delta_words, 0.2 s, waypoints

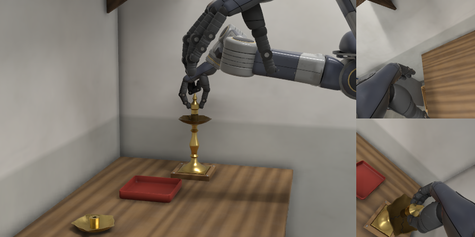R 55 297 1672, 1 100 0, -98 1 18, 22, tips 15 29 124, 23 66 125, 6 66 125, -10 41 57, -22 41 53. L 77 82 785, 0 100 0, 100 0 7, 96, tips 15 12 123, 21 -106 124, 4 -106 125, -13 -107 122, -28 -104 102. Base. Camera 528, 0 20 98, 100 -1 0

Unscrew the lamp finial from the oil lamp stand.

R away 1 ccw 18 close 15t501507498i500496499m500497499r500500500l500500500 L right 0 tipaway 0 B500500500
